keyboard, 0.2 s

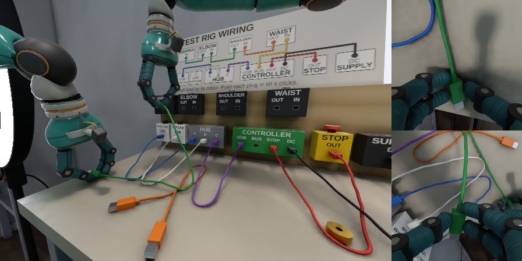R -91 -20 346, -7 99 8, -72 1 -69, 8, tips 0 -13 145, 12 13 146, -12 13 147. L -245 150 299, 0 96 29, -44 26 -86, 13, tips 0 15 145, 12 -16 147, -12 -15 146. Base. Head 0 9. Camera 171, 0 16 99, 100 0 0

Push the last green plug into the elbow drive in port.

R> x8 L> f1 w1 k1
